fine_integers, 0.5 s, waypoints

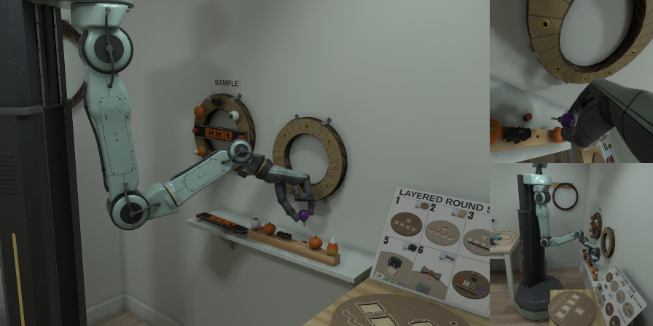R 583 180 125, 39 -23 -89, 88 38 28, 15, tips 20 32 148, 21 78 150, 8 54 76, -14 51 68. Camera 500 -1134 566, -7 97 -22, 100 7 1
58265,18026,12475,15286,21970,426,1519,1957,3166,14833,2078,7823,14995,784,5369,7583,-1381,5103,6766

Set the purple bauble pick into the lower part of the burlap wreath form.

58985,18126,14639,18501,20876,4224,14,2054,4058,14636,2179,6922,14795,784,5373,7535,-1377,5068,6797
